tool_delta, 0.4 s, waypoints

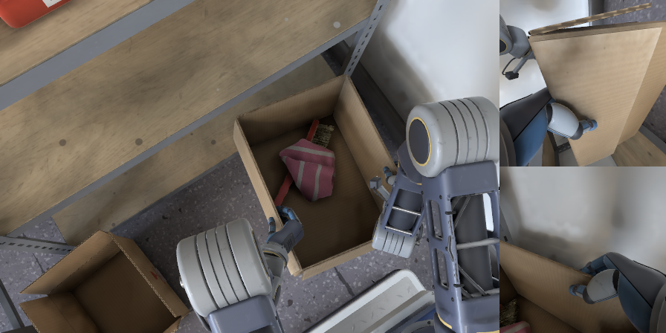R 323 1060 226, -25 78 58, 92 0 40, 7, tips 13 28 104, 18 46 105, 2 48 105, -10 48 101. L 66 1068 113, -27 73 62, -92 0 -40, 5, tips 12 -25 104, 18 -43 105, 2 -44 106, -11 -44 103. Camera 1413, 0 98 21, 100 0 0

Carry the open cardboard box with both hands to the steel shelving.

R551436539505505495493t506538478i498479489m501492497r500497499 L464564531496495494495t504463480i498519490m503514492r501509495
